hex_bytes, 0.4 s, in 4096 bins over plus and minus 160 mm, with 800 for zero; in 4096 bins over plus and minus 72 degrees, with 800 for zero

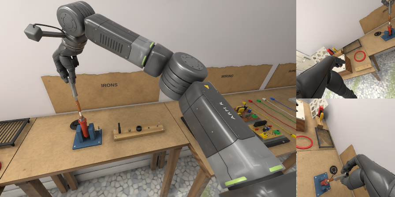R -272 220 445, 1 100 1, -84 0 55, 9, tips 14 32 125, 24 54 125, 7 59 125, -10 43 56, -22 42 51. L -529 167 -41, 0 100 0, 51 0 -86, 96, tips 15 12 123, 21 -106 124, 4 -106 125, -13 -107 122, -28 -104 102. Base. Head -31 28. Camera 558, 3 54 84, 100 -5 0

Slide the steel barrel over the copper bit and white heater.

80380687D800800800FFF800800800800800800800800800800800800800800800800800800800800800000800800800800800800800800800800800800800800800800800800800800
